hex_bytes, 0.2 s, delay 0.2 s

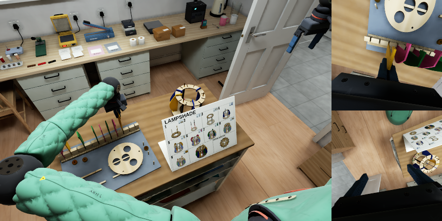R 600 434 745, 0 100 0, -95 0 -31, 110. L -232 809 652, 0 100 1, -88 1 -48, 3. Base. Camera 970, 2 76 65, 100 -3 0

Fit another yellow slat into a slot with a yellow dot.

8008008008008008000007FA7F7547800800800FFF800800800
